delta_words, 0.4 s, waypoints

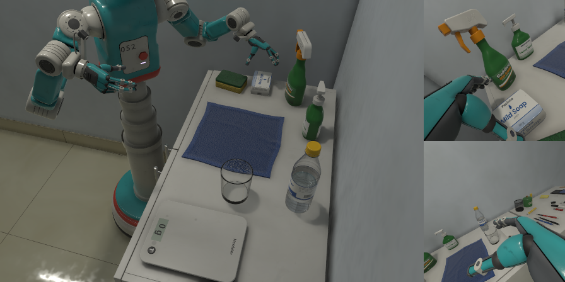R -187 521 698, 85 34 41, 43 2 -90, 63, tips 10 -8 81, 16 69 82, 4 70 83, -6 27 44, -14 26 40. L 167 719 1034, 6 90 -42, -95 18 26, 63, tips 10 17 77, 14 -76 79, 3 -79 78, -8 -79 75, -19 -76 62. Camera 809, 0 72 69, 100 -1 0

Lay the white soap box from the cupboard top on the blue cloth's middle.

R right 0t500500500i500500500m499500500r500500500l500500500 L right 5 up 2 away 16 tipaway 4 ccw 2 tipleft 2t500500500i500498498r500500500l500500500
